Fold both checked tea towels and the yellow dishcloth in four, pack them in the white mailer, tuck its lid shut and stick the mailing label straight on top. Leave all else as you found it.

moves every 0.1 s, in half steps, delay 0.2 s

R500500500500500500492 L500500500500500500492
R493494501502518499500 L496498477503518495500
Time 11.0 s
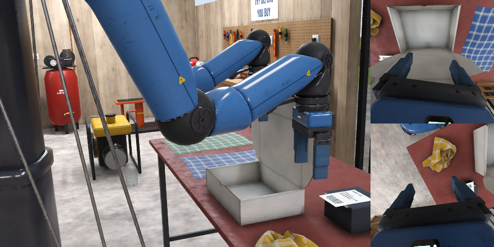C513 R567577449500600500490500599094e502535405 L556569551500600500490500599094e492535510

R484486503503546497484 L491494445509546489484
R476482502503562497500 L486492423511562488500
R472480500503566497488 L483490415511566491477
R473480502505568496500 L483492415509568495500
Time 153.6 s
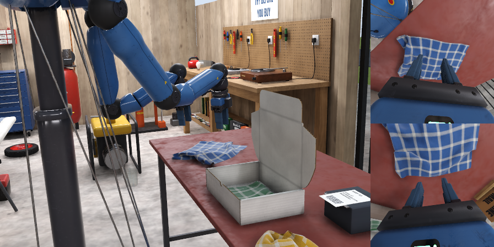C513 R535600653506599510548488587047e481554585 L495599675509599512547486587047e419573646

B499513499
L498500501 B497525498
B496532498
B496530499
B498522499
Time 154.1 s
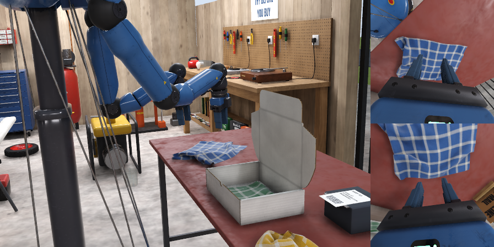C513 R533600658505599511549488587047e478554593 L493599680509599512548485587047e416573655

hold
hold
hold
hold
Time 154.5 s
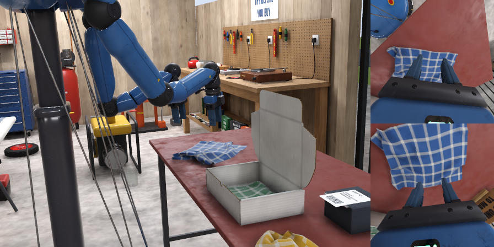C513 R529600667506599510548489587047e476554599 L489600690509599511548486587047e414573660

hold
hold
R497500505
hold
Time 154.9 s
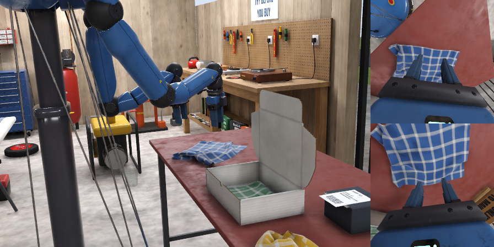C513 R530600664506599511549488586047e476554598 L490599687509599512548485587047e414573660

hold
hold
R511532485497502503500 L516534484495502504500
R521568475491504505500 L531568472491504508500
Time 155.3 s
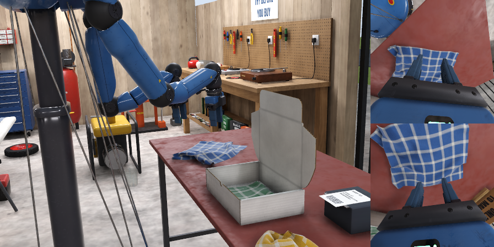C513 R529600665506599510549488587047e476554598 L490599688509599512548486587047e414573660

R525580471490504506500 L538578468489506509500
R528578468491504505500 L538578468491506508500
R524576469493504504500 L534578469492504506500
R518574475494504502500 L527574473494504505500
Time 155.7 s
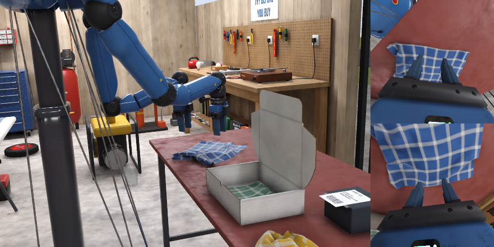C513 R534614660502600504551495586047e480552598 L496614682504600505551494586047e419573661

R511564485 L514566483494502502500
R505554493498502501500 L506556492496502501500
R502540499 L503542497
R500528500 L502528499
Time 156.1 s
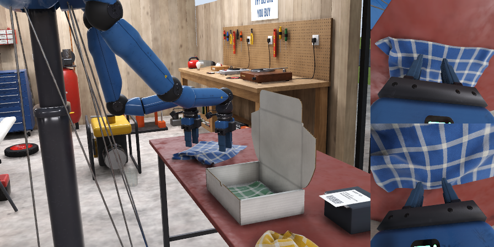C513 R537628655500600501553499585047e483549600 L501628677500600501553499585047e423572661

R500514500 L500514500
hold
R499506498
hold
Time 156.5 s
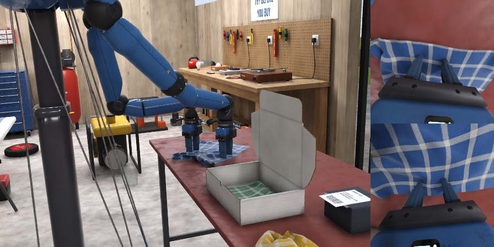C513 R538634655500600500554500584046e486545603 L501634677500600500554500584047e423572661

R499506498500500500490 L500506500500500500490
R499506498500500500490 L500506500500500500490
R499506498500500500490 L500506500500500500490
L500506500501500502490
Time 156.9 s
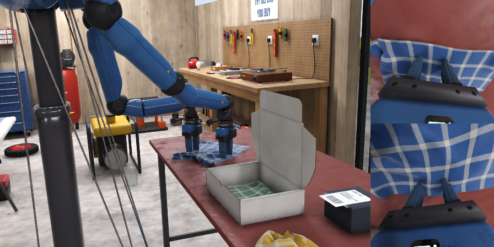C513 R538634655500600500554500584046e486545603 L501634677500600500554500584047e423572661

R499506498500500500490 L498506501501500502490
R500506500500500500490 L498506501500500500490
R500506500501500502495 L500506500500500500490
L500506500500500500495
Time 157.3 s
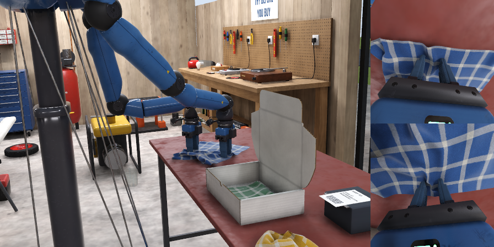C513 R538634655501600500554500584027e486545602 L501634677500600500554500584028e423572661

hold
hold
R499506498500500500490 L498506501501500502490
R499506498500500500490 L498506501501500502490
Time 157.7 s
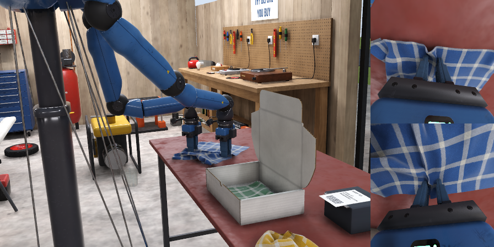C513 R538634655500600500554500584023e486545602 L501634677500600500554500584023e423572661

R500506500500500500493 L500506503500500500493
R500506500500500500493 L500506503500500500493
R500506500500500500493 L498506501500498500493
hold
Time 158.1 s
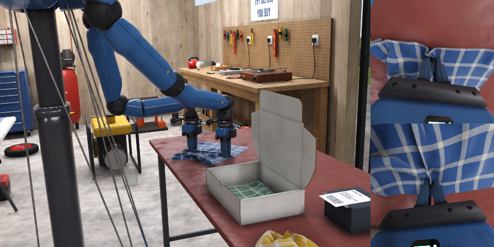C513 R538634655500600500554500584013e486545602 L501634677500600500554500584013e423572661

hold
hold
hold
hold
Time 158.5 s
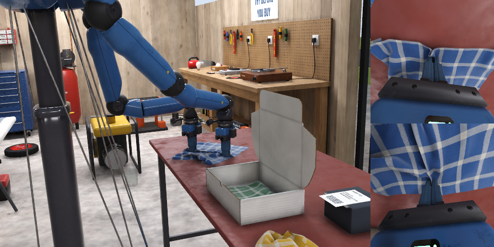C513 R538634655501600500554500584005e486545602 L501634677501600500553500585005e423572661

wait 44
R500478500 L501476502
R499448498503500500500 L501446502503500500500
R499424498506500498495 L501424502506500498495
R497412497506500495500 L497412500507500496500
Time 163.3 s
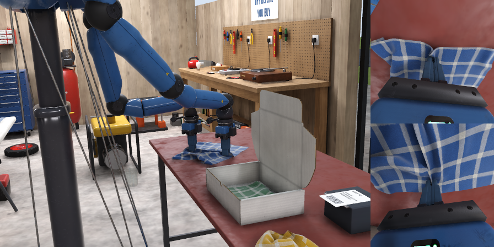C513 R538630655500600500554499584003e485547601 L502630677500600500553500585004e423572661

R497404497508500494500 L497404500509500495500
R500402500509500495500 L500404503510500494500
R507404505509500495500 L508406509511500488500
R516410513509498495500 L514412517513500484500
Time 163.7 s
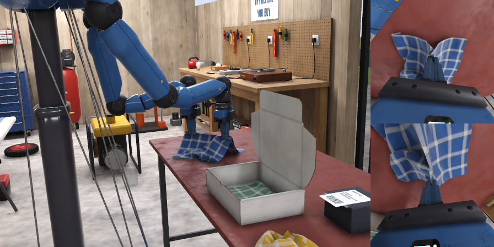C513 R537611655504600507554492584002e479554595 L501611677504600507553492584003e423572661

R525418526510496494500 L525420526513500481500
R535426539512496493500 L534428537514498483500
R545438548512496493500 L543438548514496486500
R554446559512496493500 L549444555515494490500
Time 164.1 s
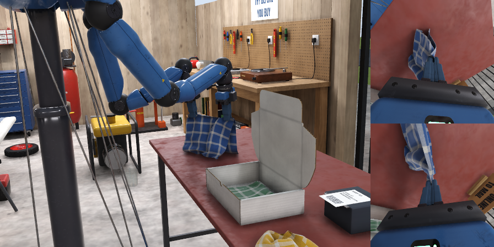C513 R542592659509599515551483584002e481553595 L506592682517597516551478583003e425572661

R561450566512496493500 L553450560513494494500
R558456563512494493500 L550458560512494495500
R538472539 L531474537
R512490511503500497500 L507490512
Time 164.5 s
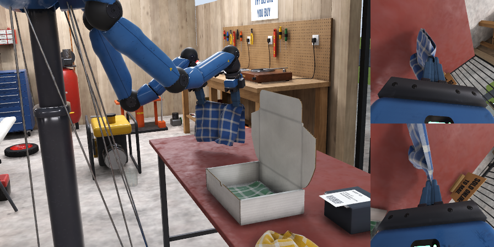C513 R555579674513596525547472584002e491538605 L518579696522594527546465582003e440568665

hold
hold
hold
hold
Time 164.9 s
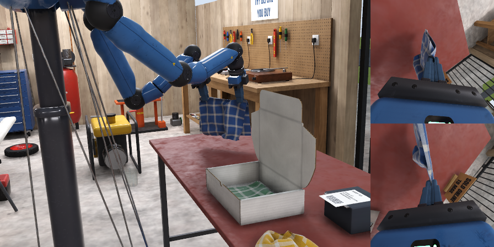C513 R557578676514596526546471584002e492537606 L519577697523593528545464582003e441567666

R503502500
hold
hold
hold
